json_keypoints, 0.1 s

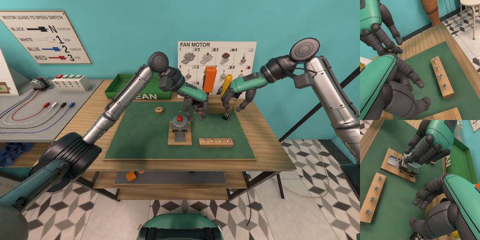R 485 -199 154, 0 0 -100, 25 97 0, 20, tips 15 29 124, 23 64 125, 6 64 125, -10 40 66, -21 39 59. L 450 -60 136, -18 -9 -98, -10 99 -8, 9, tips 15 -30 124, 15 -63 126, 6 -44 74, -10 -40 65, -22 -39 58. Base. Head 0 39. Camera 149 0 455, 68 0 -74, 0 -100 0
{"right": {"points": [485.4, -199.2, 274.2, 480.4, -218.3, 154.2, 490.5, -179.5, 154.2], "thumb": [14.8, 29.4, 124.4], "index": [23.4, 64.4, 125.2], "middle": [6.1, 64.5, 125.3], "ring": [-10.1, 40.4, 65.8], "little": [-21.2, 39.1, 59.5]}, "left": {"points": [472.0, -48.9, 253.3, 448.8, -45.8, 134.7, 451.8, -74.5, 136.9], "thumb": [15.1, -29.6, 124.1], "index": [15.4, -63.4, 125.8], "middle": [6.2, -43.7, 74.1], "ring": [-9.9, -39.6, 65.0], "little": [-21.7, -39.2, 58.4]}, "base": [0.0, 0.0, 0.000], "head": [0.002, 0.681]}

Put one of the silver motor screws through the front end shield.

{"right": {"points": [485.4, -199.1, 274.0, 480.4, -218.3, 154.0, 490.5, -179.3, 154.1], "thumb": [15.0, 28.8, 124.4], "index": [23.7, 64.9, 125.6], "middle": [6.2, 64.6, 125.0], "ring": [-9.9, 41.0, 65.5], "little": [-21.3, 39.5, 59.1]}, "left": {"points": [440.7, -73.4, 232.2, 428.5, -68.6, 112.0, 427.0, -97.5, 114.5], "thumb": [15.4, -30.0, 124.1], "index": [15.8, -63.8, 126.1], "middle": [6.1, -43.5, 74.1], "ring": [-9.9, -40.2, 65.4], "little": [-20.7, -39.1, 59.2]}, "base": [-0.1, 0.0, 0.000]}
